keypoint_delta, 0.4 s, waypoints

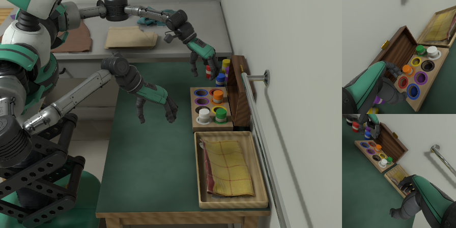R -60 736 1028, 0 100 0, 97 0 26, 63, tips 15 8 124, 21 86 125, 4 86 125, -13 87 122, -27 89 109. L 107 789 1363, 7 100 -4, -88 7 46, 49, tips 15 -15 124, 24 -79 125, 6 -79 125, -10 -40 66, -22 -39 59. Base. Camera 898, -1 58 82, 100 2 0

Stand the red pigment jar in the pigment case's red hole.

R500500500496500499504500501t500500500i500500500m500500500r500501500l500500500 L532517654492501482516499531t500500500i500501500m500501500r500500500l500500500 B500500500
